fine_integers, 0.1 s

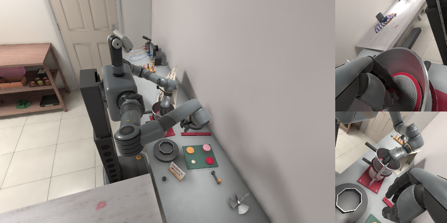R 357 -311 297, 0 0 -100, 9 100 0, 18, tips 17 30 123, 25 64 124, 6 64 124, -14 64 121. L 333 -10 151, -1 -3 -100, 51 86 -3, 4, tips 17 -35 123, 24 -57 125, 6 -55 125, -13 -50 121. Base. Camera -8 -861 1023, 30 67 -68, 94 -34 8
35703,-31062,29705,1446,31361,-47,1767,1695,2970,12342,2504,6384,12443,560,6391,12412,-1414,6448,12085,33290,-966,15087,-8366,-30241,448,402,1690,-3542,12304,2435,-5659,12452,560,-5528,12451,-1287,-5037,12099,0,0,0

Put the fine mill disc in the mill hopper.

35694,-31057,29705,1446,31361,-47,1767,1703,2964,12344,2472,6451,12454,560,6383,12413,-1364,6393,12093,33300,-975,14777,-8497,-30202,446,0,1959,-5305,11688,2339,-4506,11977,560,-4872,12154,-1247,-5102,12095,-1,0,-4
